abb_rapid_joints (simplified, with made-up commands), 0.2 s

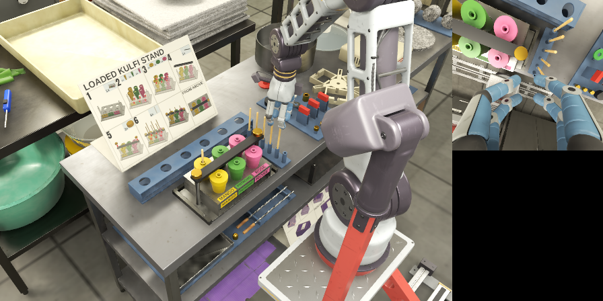R joints 24 13 128 1 39 43, 597 -158 200, 0 1 -100, 39 -92 -1, 20, tips 18 -18 147, 18 18 147, -18 18 147, -18 -18 146. Torso joints 503. Camera 36 609 992, 51 -50 -70, -70 -72 0
MoveAbsJ [23.6,12.7,128.4,0.8,39.2,42.9], v10, fine, tool0;
g_MoveTo 20.4;
Set_thumb [18.3,-18.1,146.7];
Set_index [18.4,18.3,146.6];
Set_middle [-18.4,17.6,146.7];
Set_ring [-18.4,-17.9,146.4];
Set_torso [503.3];

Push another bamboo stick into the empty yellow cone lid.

MoveAbsJ [27.3,15.8,127.3,0.2,36.9,39.7], v200, fine, tool0;
Set_thumb [18.3,-17.9,146.9];
Set_index [18.4,18.2,146.8];
Set_middle [-18.4,18.2,146.8];
Set_ring [-18.4,-17.6,146.4];
